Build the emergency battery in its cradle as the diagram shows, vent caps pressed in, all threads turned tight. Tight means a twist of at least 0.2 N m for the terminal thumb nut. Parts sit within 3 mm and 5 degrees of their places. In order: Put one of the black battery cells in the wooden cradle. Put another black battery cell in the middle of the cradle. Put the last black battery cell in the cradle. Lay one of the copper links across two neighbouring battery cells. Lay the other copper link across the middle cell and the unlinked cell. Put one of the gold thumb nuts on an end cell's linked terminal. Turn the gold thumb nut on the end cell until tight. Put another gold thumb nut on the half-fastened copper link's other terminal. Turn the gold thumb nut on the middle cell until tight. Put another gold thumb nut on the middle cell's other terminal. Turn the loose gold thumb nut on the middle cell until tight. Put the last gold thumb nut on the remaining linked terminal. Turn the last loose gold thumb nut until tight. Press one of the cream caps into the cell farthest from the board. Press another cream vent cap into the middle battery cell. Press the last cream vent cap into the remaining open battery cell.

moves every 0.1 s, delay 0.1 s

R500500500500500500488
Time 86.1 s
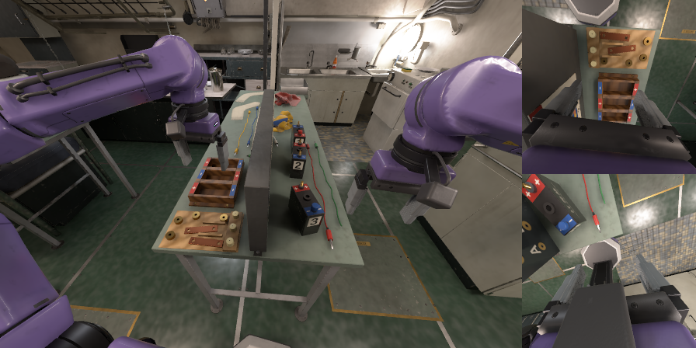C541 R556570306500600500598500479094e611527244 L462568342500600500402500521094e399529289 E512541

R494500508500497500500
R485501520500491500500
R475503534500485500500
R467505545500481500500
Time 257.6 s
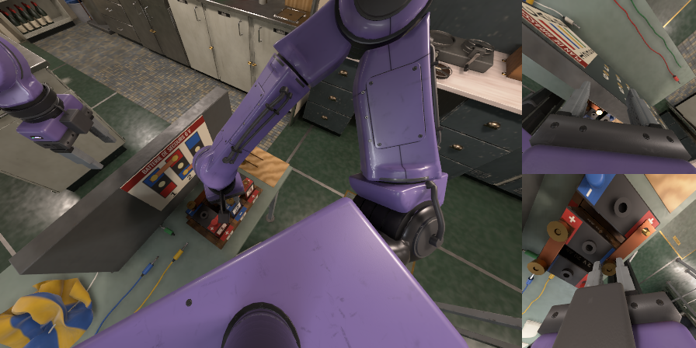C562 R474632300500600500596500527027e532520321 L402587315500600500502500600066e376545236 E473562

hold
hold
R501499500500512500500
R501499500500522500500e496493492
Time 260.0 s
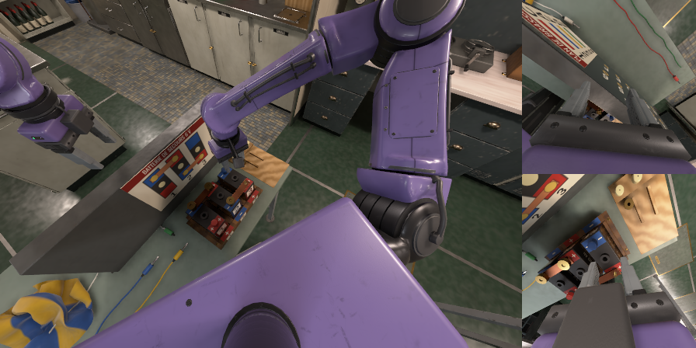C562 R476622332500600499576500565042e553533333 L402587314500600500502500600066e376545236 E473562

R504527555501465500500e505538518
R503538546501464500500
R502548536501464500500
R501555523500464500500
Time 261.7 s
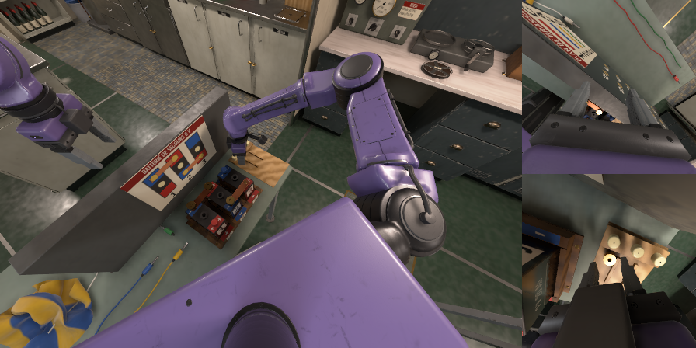C562 R478655356501600500493500600042e550560342 L402586315500600500502500600066e376545236 E473562

R500511501500475501500e503511501
R500513501500482501500e502512501
R500514501500490500500e500513501
R500511500e497509501
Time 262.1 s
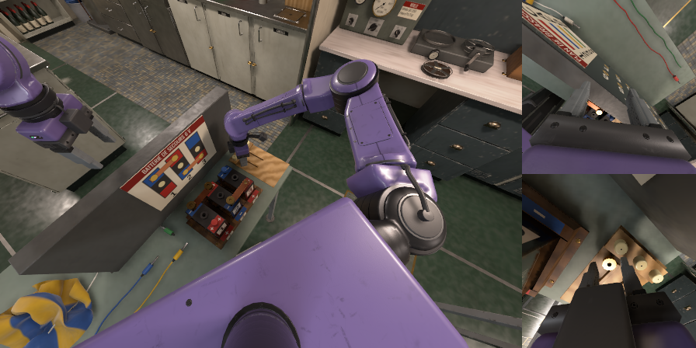C562 R478659356500600500470500595042e550563343 L402586315500600500502500600066e376545236 E473562

R500506500501498500470e500503500
R500502500
hold
hold
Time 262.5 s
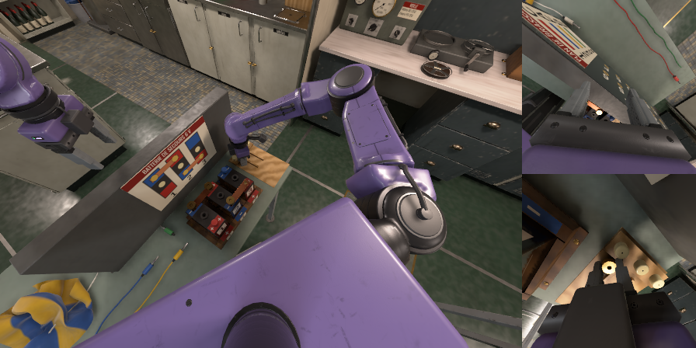C562 R478661356500600501467499594026e550565343 L402587315500600500502500600066e376545236 E473562

R500498499499499500500
R500485499499491500500
R500469498500479500500
R501452496500462500500e516482498
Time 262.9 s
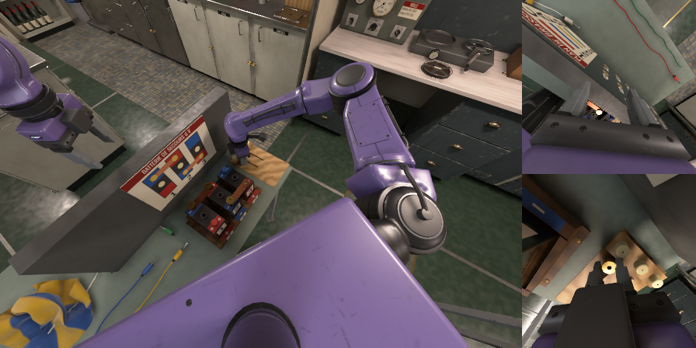C562 R478658356500600500462500592026e550564342 L402587314500600500502500600066e376545236 E473562

R502444492500449500500e520481497
R503441486500441500500e519485497
R503442481500438500500e519484496
R504444475500437500500e518484495
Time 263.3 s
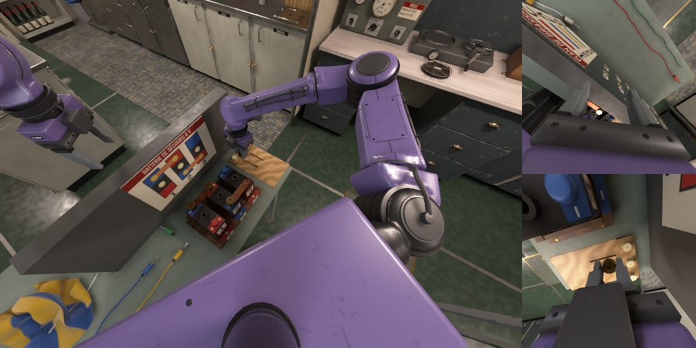C562 R478640352500600500416499555026e556559342 L402587315500600500502500600066e376545236 E473562

R505446471500437499500e516486495
R506449465500437499500e514488495
R506452462500437499500e512491496
R507455458499437500500
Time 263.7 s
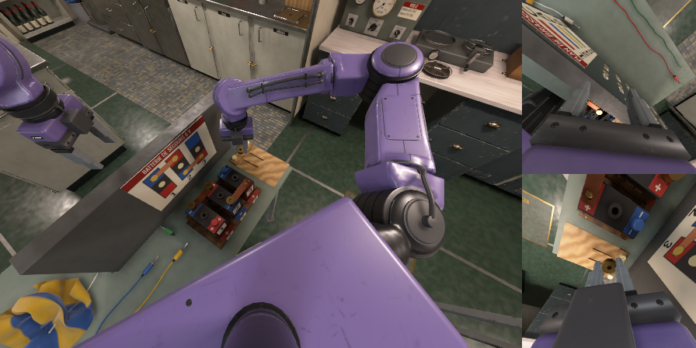C562 R480619340500600501404500473026e564553340 L402587315500600500502500600066e376545236 E473562

R508460455499437499500
R508470453499440499500
R508483453500444499500e500501500
R506506460499446500500e498516504
